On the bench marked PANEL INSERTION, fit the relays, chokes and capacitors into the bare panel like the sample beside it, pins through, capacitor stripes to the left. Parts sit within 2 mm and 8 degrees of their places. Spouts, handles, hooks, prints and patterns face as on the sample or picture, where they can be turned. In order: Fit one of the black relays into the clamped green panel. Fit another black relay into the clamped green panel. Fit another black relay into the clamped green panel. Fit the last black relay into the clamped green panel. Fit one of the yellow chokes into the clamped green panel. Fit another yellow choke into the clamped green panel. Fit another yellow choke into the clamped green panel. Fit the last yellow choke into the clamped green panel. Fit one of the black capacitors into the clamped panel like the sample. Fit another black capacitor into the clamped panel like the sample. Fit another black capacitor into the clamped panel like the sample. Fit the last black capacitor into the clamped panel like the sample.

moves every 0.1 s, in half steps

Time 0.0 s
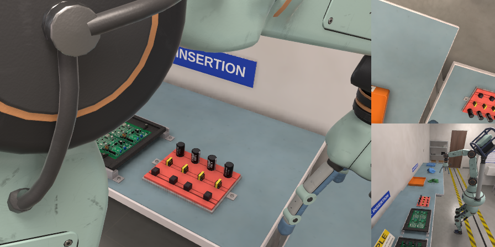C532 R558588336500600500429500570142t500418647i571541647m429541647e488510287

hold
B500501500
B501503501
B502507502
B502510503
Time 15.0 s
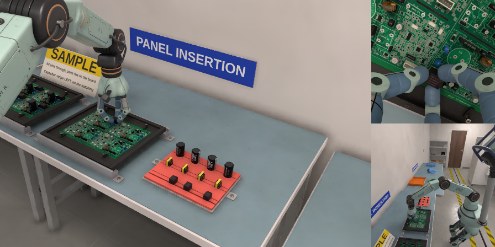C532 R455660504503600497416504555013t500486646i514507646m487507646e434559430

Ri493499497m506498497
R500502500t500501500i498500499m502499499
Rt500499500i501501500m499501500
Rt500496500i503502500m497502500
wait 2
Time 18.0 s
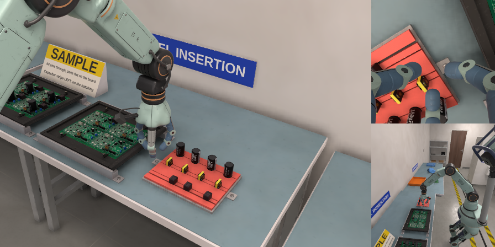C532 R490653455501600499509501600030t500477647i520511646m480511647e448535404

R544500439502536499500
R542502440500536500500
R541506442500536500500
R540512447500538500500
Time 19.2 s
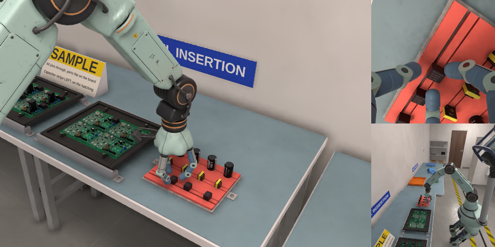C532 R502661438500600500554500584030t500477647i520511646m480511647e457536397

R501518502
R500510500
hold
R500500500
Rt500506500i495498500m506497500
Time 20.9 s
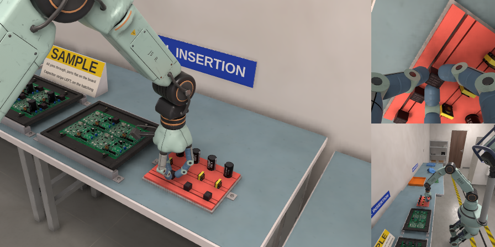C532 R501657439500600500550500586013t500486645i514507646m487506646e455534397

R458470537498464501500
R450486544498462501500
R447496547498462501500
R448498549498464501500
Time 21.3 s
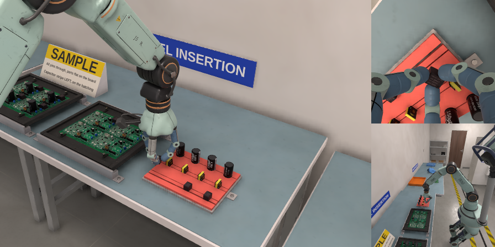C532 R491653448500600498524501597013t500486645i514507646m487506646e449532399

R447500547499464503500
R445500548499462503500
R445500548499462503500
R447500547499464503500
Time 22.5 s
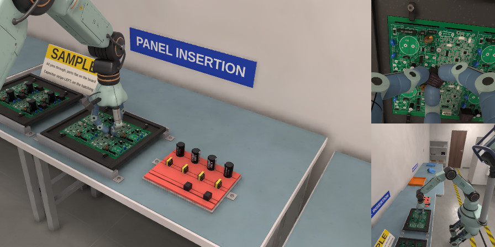C532 R455653479500600495442504582013t500486645i514507646m487506646e434539415

R450508544499464503500
R455514540500464504500
R469518526500464504500
R487518511501466502500
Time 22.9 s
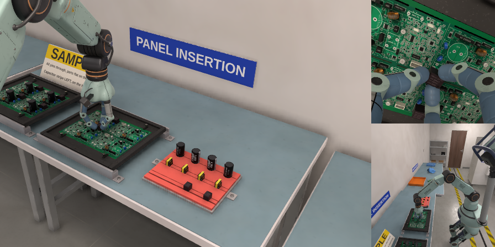C532 R446656487499600494422503562013t500486645i514507646m487506646e431544421

R495512504501478502500
hold
hold
hold
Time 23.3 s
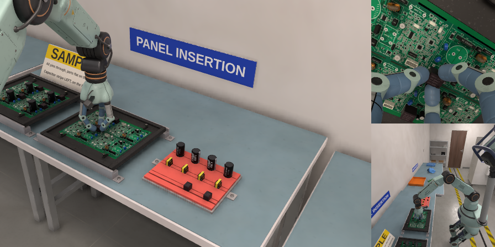C532 R445657488499600494416502554013t500486645i514507646m487506646e431545422

R500504500503500501500
R501508502505500502500t500502499i492497496m509498496
R502508499
R500506500503500501500
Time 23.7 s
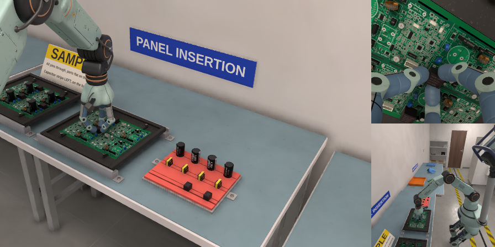C532 R446659488497600496416500554013t500486645i514507646m487507646e431545422

R500504500
R501502502
hold
R498502501
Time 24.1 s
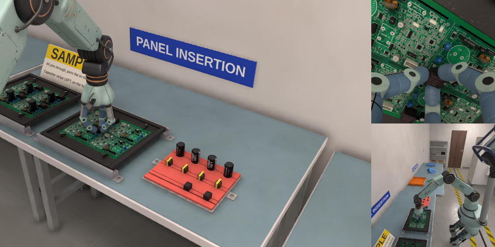C532 R446659488497600497416499554013t500486645i514507646m487506646e431545422

R497502497
R499502496
hold
R503502501
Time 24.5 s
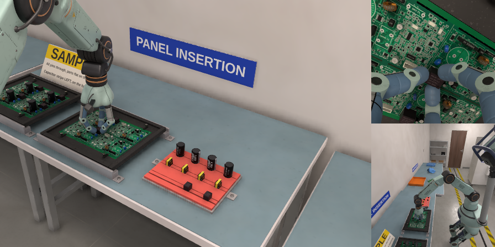C532 R445659488497600497416499554013t500486645i514507646m487506646e431545422

hold
R501502502
hold
hold
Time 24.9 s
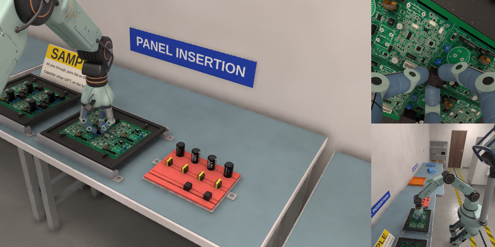C532 R445660488497600497416499554013t500486645i514507646m487507646e431546422

hold
R500502500
Ri493498497m506498497
R500502500t500501500i498499499m502499499
Rt500499500i501501500m499501500
Rt500497500i503502500m497502500
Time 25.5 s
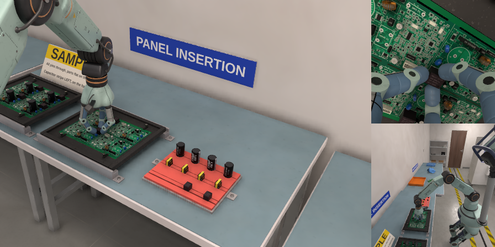C532 R445660488497600497416499554015t500486645i515507646m486507646e431546422

Rt500496500
Rt500498500
Rt500499500
Rm498501501
Rt500499500m497501501
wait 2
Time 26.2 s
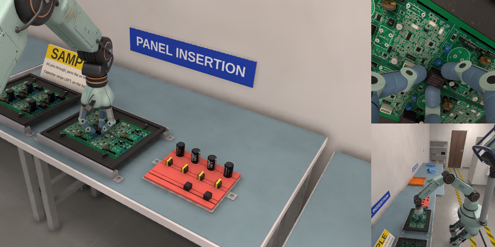C532 R445660488497600497416499554019t500483645i518509646m486508646e431546422

R500484500
R505470496500502500500t500495501i502502500m492504501
R525468480500516500500t500495501m494504500
R546476462499530498500i502502500m497503500
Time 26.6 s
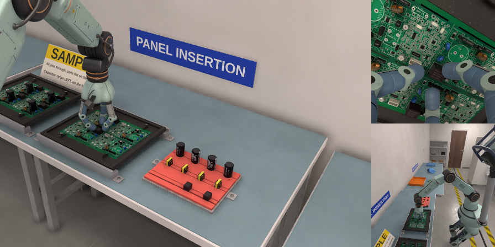C532 R448655486497600497419499558027t500479646i519510646m480511646e432542419

R557486451499536498500
R558496449499538498500t500499500i501501500
R560498450499538498500
R560500448499536498500
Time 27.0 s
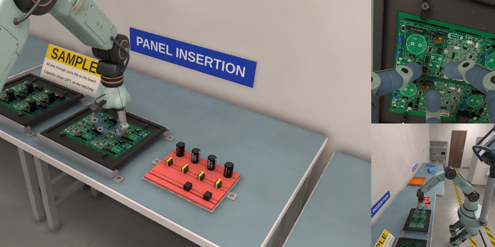C532 R461653475498600497439501579030t500477646i520511646m479512646e437537413

R559500451499536498500
R562500448499538498500
R562498448499538498500
R560500448499538498500
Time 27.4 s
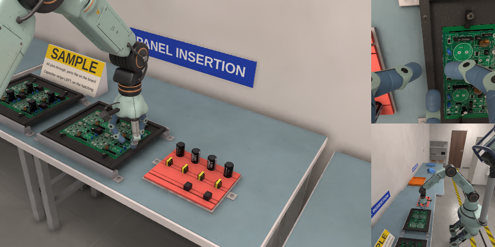C532 R474653464498600498463501593030t500477646i520511646m479512646e443535407

R559500451499536498500
R559500451499536498500
R560500448499538498500
R560500448499538498500
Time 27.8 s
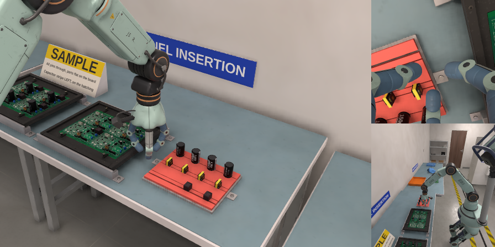C532 R487653453498600498491501600030t500477646i520511646m479512646e448533402

R560500448501536497500
R560500448501536497500
R560500448499538498500
R560502450499538498500
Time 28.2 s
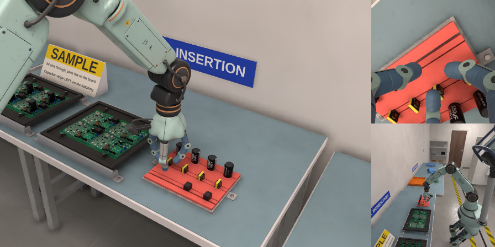C532 R500653442499600499519501598030t500477646i520511646m479512646e453533397

R559506451499538498500
R554512455500538500500
R536518470502536499500
R518520485501534497500
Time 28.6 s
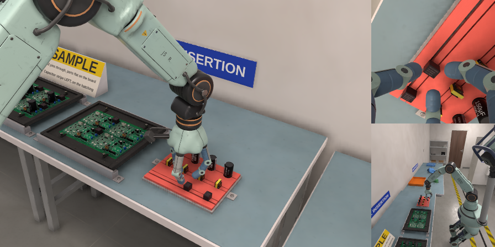C532 R511656433499600500546500589030t500477646i520511646m479512646e459535394

R507512495499520498500
R501504497
hold
R500500500500500500500
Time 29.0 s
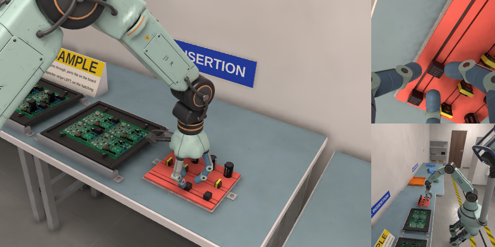C532 R512657432500600500554500584030t500477646i520511646m479512646e460536394

R501502502
R498514501
R498524501
R500524500
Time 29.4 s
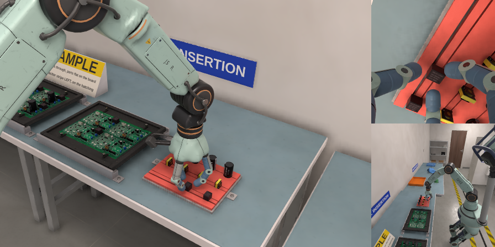C532 R512661432500600500554500584030t500477646i520511646m479512646e461537395

R500518500
R500508500
hold
Rt500504500i496498500m505497500
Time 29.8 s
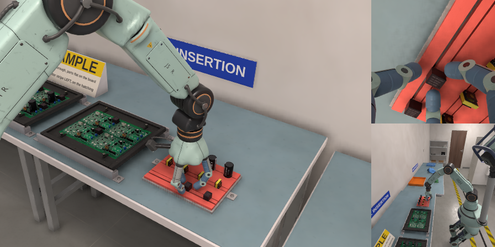C532 R512663432500600500554500584030t500477646i520511646m479512646e462539395

Rt500510500i490495500m510494500
Rt500510500m510494500
Rt500502499i496498498m504498498
Rt500502498i494497496m507497496
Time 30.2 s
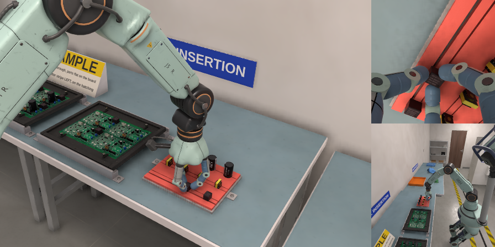C532 R512662432500600500554500584015t500485646i514508646m486508647e462539395

Rt500502498
Rt500504499i492497497m508496497
hold
hold
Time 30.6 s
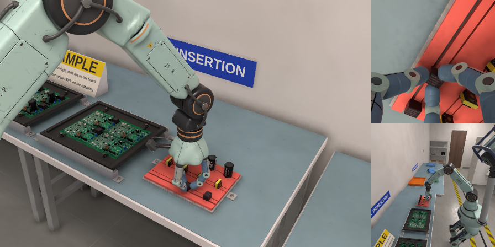C532 R512663432500600500554500584013t500486645i514507646m486507646e462539395

hold
hold
R500488500
R498474501500496500500m508497496
R491462512500484500500
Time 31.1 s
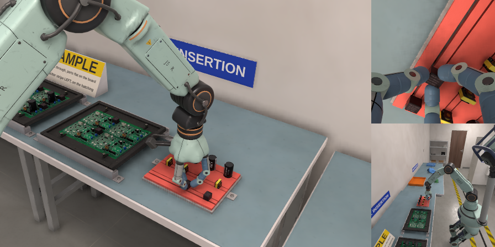C532 R512660432500600500553500585013t500486645i514507646m486507646e461537395

R484458527499470498500
R477468542499462498500
R471484549500462500500m508498497
R471494553500462500500
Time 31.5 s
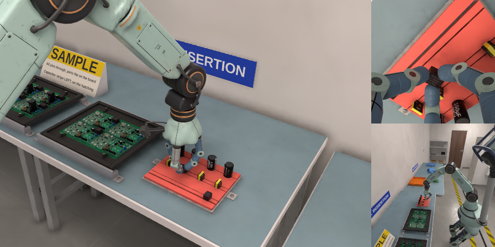C532 R507653440501600500530500596013t500486645i514507646m487507646e456535396

R471498553498464501500
R469500554498464501500m508498496
R469502554500462500500
R471500553501464497500
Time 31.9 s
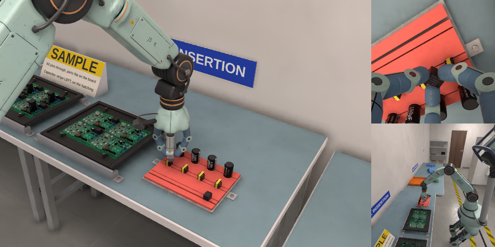C532 R500653452501600499502501600013t500486645i514507646m487507646e453537402

R470500552499464498500
R469500554500462500500
R471500553500464500500
R471500553500464500500
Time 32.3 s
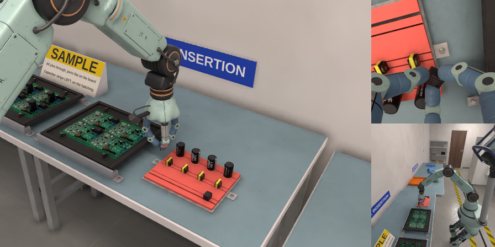C532 R494653463502600499474501597013t500486645i514507646m487507646e450539407

R469500554500462500500
R468500552500462500500
R470500552497464499500
R471502553497464499500
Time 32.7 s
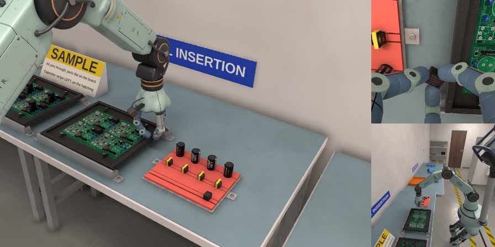C532 R487653475503600499448502585013t500486645i514507646m487507646e448544413

R471504553500464500500
R470508552500464500500
R471514549500462500500
R480518533500462500500
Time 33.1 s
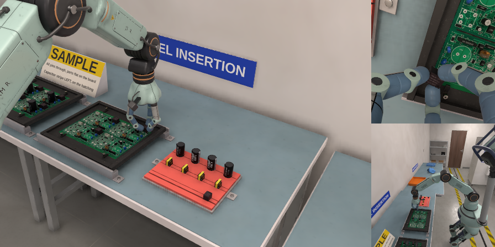C532 R480655486503600499426503567013t500486645i514507646m487507646e445549419

R491518516498466501500
R498510505500480500500
hold
Ri492498497
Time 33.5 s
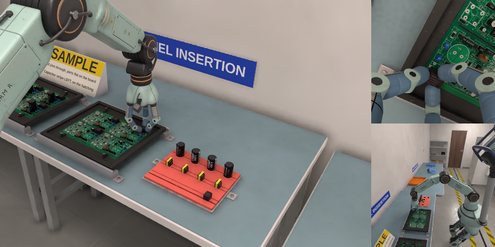C532 R479657489503600499416503554013t500486645i514507646m487507646e445552421

hold
hold
R500504500498502501500i491498496
R500508500497502503500
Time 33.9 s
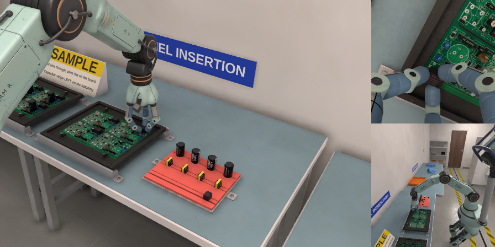C532 R479657489503600498416503555013t500487645i514507646m487507646e445552421

R500510500497502503500
R502506499
R502504499
hold
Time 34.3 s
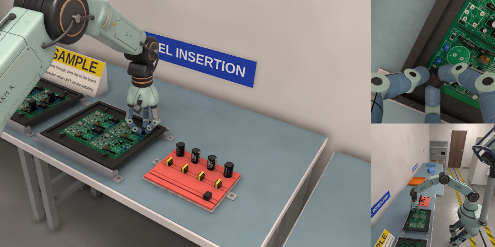C532 R479659489502600497417503556013t500487645i514507646m487507646e446553422

R498502501i492498497m508498497
hold
hold
R499504498
R501504497
